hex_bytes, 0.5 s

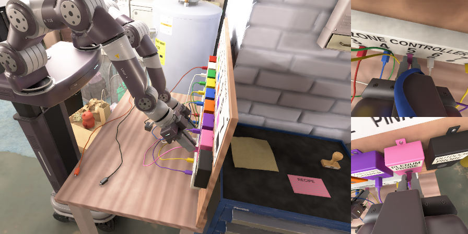R 96 515 485, 68 72 -12, -18 0 -98, 13. L 140 678 757, 68 72 -12, -18 1 -98, 13. Base. Camera 769, 5 63 77, 100 -8 0

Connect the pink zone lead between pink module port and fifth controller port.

7857F87A48017F6801FEE76E80879E8017F6801FED814801802
